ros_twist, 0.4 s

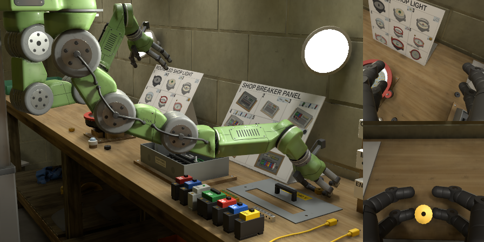R 777 -361 14, 68 2 -73, 3 -100 0, 23, tips 18 -19 131, 18 20 131, -18 20 131, -18 -20 131. L 592 364 334, 61 32 -72, 47 -88 0, 123, tips 18 70 147, 18 -70 147, -18 -70 147, -18 70 147. Base. Camera -336 -1344 544, 51 83 -22, 85 -53 0

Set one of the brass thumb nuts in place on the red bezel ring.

right_twist: {linear: {x: 0.000, y: 0.000, z: 0.000}, angular: {x: 0.00, y: 0.00, z: 0.00}}
right_gripper: {position: 0.006}
right_thumb: {thumb_x: 0.000, thumb_y: 0.018, thumb_z: -0.012}
right_index: {index_x: 0.000, index_y: -0.033, index_z: -0.020}
right_middle: {middle_x: 0.000, middle_y: -0.032, middle_z: -0.019}
right_ring: {ring_x: 0.000, ring_y: 0.033, ring_z: -0.019}
left_twist: {linear: {x: 0.000, y: 0.000, z: 0.000}, angular: {x: 0.00, y: 0.00, z: 0.00}}
left_gripper: {position: 0.124}
left_thumb: {thumb_x: 0.000, thumb_y: 0.000, thumb_z: 0.000}
left_index: {index_x: 0.000, index_y: 0.000, index_z: 0.000}
left_middle: {middle_x: 0.000, middle_y: 0.000, middle_z: 0.000}
left_ring: {ring_x: 0.000, ring_y: 0.000, ring_z: 0.000}
cmd_vel: {linear: {x: 0.000, y: 0.000}, angular: {z: 0.000}}
